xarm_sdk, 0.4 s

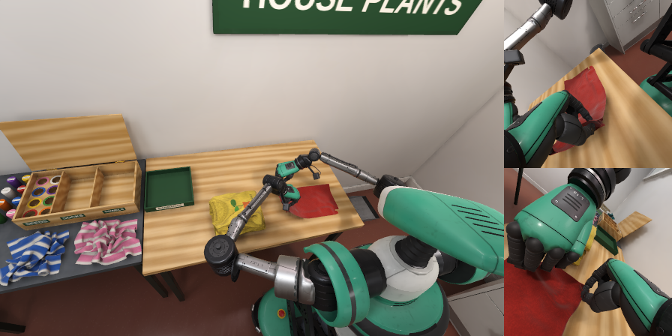R 548 114 77, 2 15 -99, 5 99 15, 0, tips 15 41 123, 18 52 124, 7 45 63, -10 43 56, -22 42 51. L 427 113 72, 1 0 -100, -5 100 0, 0, tips 16 -40 123, 16 -55 123, 7 -45 63, -10 -43 56, -22 -42 51. Base. Camera -32 499 971, 60 -24 -76, -26 -96 10
right.set_servo_cartesian([548.5, 113.8, 76.6, 171.1, 0.5, 177.0])
right.set_gripper_position(0)
right.move_thumb(15.5, 41.2, 123.0)
right.move_index(17.6, 51.5, 123.6)
right.move_middle(6.5, 44.7, 63.1)
right.move_ring(-10.1, 42.7, 55.6)
right.move_little(-21.8, 41.7, 50.9)
left.set_servo_cartesian([426.5, 112.8, 72.2, 179.8, 0.5, -177.2])
left.set_gripper_position(0)
left.move_thumb(15.6, -39.8, 122.8)
left.move_index(16.4, -55.0, 123.5)
left.move_middle(6.7, -45.1, 62.7)
left.move_ring(-10.3, -43.2, 56.0)
left.move_little(-22.1, -42.1, 50.8)
base.move(0.0, 0.0, 0.0)

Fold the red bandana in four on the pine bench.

right.set_servo_cartesian([548.5, 113.3, 79.9, 171.8, 0.2, 177.2])
right.move_thumb(17.0, 50.1, 119.6)
right.move_index(18.7, 43.8, 120.7)
right.move_middle(6.5, 44.8, 63.1)
right.move_ring(-10.2, 43.0, 55.2)
right.move_little(-21.1, 40.9, 51.8)
left.set_servo_cartesian([426.5, 112.7, 77.1, 179.8, 0.4, -177.2])
left.move_thumb(16.6, -48.5, 119.7)
left.move_index(17.5, -47.0, 120.4)
left.move_ring(-10.4, -43.5, 55.9)
left.move_little(-21.7, -42.1, 50.7)
base.move(0.1, 0.0, 0.0)
